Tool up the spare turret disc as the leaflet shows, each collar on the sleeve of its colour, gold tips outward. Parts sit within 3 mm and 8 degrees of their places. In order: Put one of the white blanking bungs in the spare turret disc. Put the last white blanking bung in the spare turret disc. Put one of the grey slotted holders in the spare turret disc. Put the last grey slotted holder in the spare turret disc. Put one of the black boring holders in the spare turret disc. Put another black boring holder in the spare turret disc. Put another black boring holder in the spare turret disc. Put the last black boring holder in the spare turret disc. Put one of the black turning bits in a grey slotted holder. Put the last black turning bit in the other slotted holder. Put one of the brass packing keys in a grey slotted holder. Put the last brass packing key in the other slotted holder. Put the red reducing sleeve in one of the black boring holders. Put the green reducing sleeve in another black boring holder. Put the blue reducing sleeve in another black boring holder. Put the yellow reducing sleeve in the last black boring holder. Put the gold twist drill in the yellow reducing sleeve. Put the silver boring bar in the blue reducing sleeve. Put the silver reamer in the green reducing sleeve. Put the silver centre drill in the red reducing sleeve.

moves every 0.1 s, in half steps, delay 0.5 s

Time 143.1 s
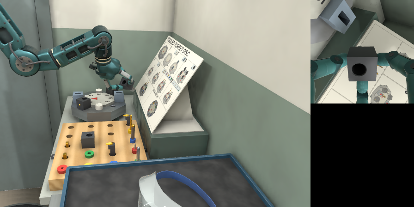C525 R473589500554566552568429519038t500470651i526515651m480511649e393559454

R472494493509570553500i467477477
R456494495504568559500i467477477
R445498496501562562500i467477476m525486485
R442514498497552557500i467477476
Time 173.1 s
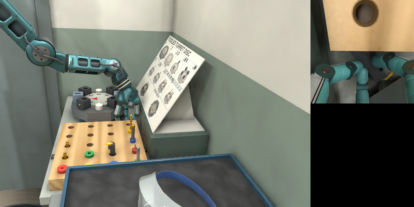C525 R476629485500600500405500530009t500493651i522512650m495503650e402552464

Rt500515491
R501494502500498500500t500516491i483490491m519489486
R506484505500494500500i482490491m519489485
R508476507500492500500t500517490m520489485
R505472504500494500500i481489490m520488484
R504470502500494500500t500518489i480488489m522488483
R504470502500494500500m522487482
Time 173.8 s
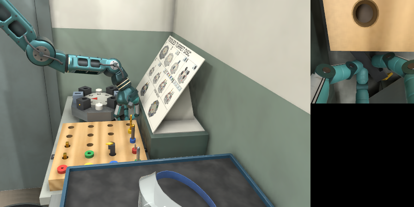C525 R476629485500600500405500530008t500493651i521512650m495503651e402552464

R504470502500494500500
R504470502
R504470499500496500500
R502474499501494502500
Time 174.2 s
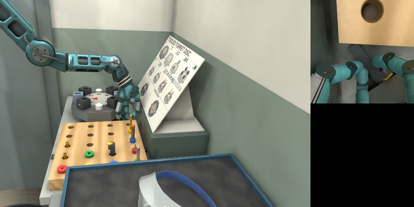C525 R477625486500600500403500526008t500493651i521512650m495503650e401552463

R500482500
R500490500
hold
hold
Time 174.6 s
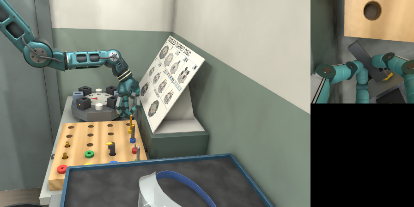C525 R477618486500600500403500522008t500493651i521512650m495503650e400553463

hold
R491490482
R483484463500500497500
R472488449502502496500
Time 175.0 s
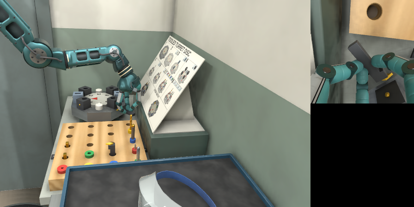C525 R477615486500600501402500520008t500493651i521512650m495503650e400553462

R462494441503502498500
R456498438503500500500
R456500441
R454500444
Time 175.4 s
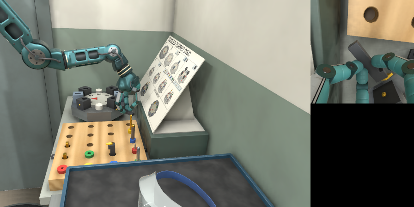C525 R476613484500600501402500520008t500493651i521512650m495503650e399554461

R451502447
R448500449500500503500
R447500452501500504500
R444504454
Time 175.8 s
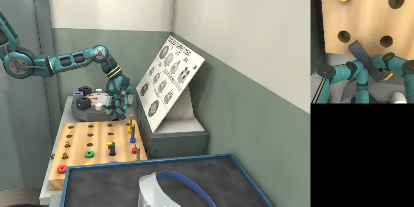C525 R468612471502600503402501520008t500493651i521512650m495503650e388561453

R447510459500498503500
R464518475500498503500
R484524489
R496518498
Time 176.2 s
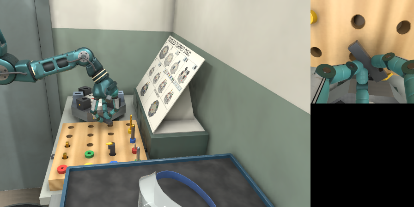C525 R456612460501600503402500520008t500493651i521512650m495503650e376565447

hold
hold
hold
hold
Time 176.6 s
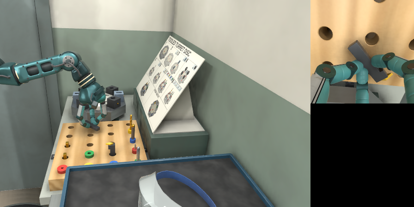C525 R447615453499600503402498519008t500493651i521512650m495503650e366566444

R500502500
R502506499
R502508499
R500506500
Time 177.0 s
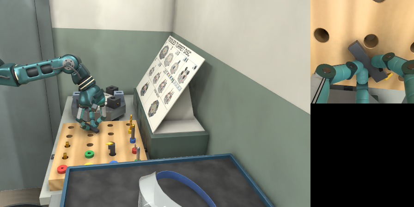C525 R447617453499600503402498519008t500493651i521512650m495503650e365566444

hold
hold
hold
hold
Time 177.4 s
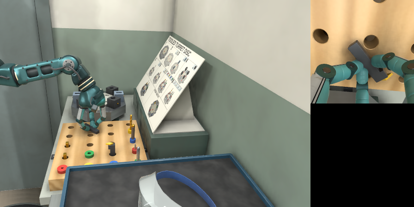C525 R447618453499600503402498519008t500493651i521512650m495503650e365566444

hold
R497502500
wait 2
R500502500
hold
Ri506503499
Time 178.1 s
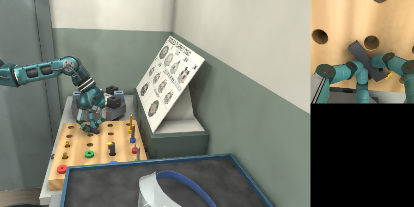C525 R447618453499600503402498519008t500493651i521512650m495503650e365566444

Ri505503498
Ri505503498
Ri506503498
Ri509505501
Rt500518489i506504503
Ri502501503
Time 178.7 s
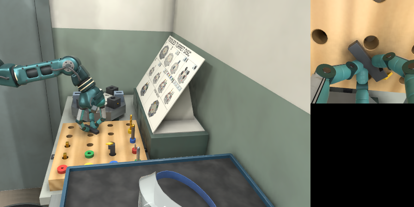C525 R447618453499600503402499519009t500493651i523513650m496503650e365566444

Ri499500502
Ri498499502
Ri496498502
Ri495497502
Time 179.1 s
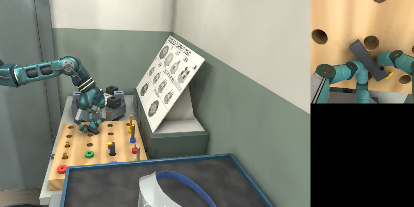C525 R447618453499600503402498519015t500493651i531518649m496503650e365566444

Ri495497502
Ri496498502
Ri498499501
R502500503i499500500
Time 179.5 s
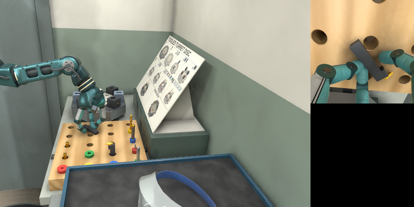C525 R446618453499600503402498519016t500493651i532519651m496503650e365566444

R505486506i501501498
R501476504501508502500i504502498
R493476500504524505500i503501499
R486486495503540508500
R482494493502554509500
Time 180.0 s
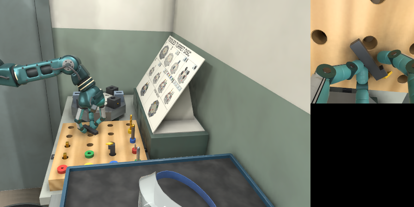C525 R446618453499600502402498519015t500493651i530518654m496503650e365566444

R484500492500562507500
R487500490498566504500
R490500487493566500500
R492500486490564497500
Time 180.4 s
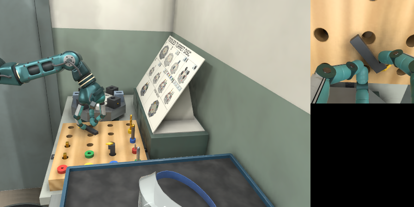C525 R446614454497600504404496527016t500493651i532519652m496503650e366566444

R494502485491556494500
R495504486494542495500
R498504491495524496500
R499502496497510500500
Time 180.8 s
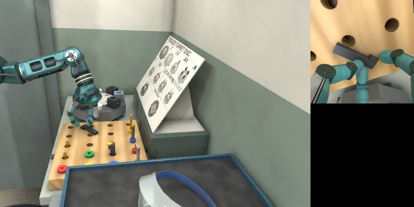C525 R442614452495600507426492566016t500493651i533519652m496503650e369566445

hold
hold
Rt500496502i493496501m504498497
Ri495497502m494503500
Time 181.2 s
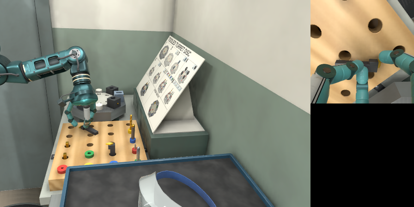C525 R441614449500600502459498591016t500493651i533519652m496503650e370566446

Rt500497501i494497502
Ri494497502m494503500
Ri494497502m494503500
Ri494497501m494504500
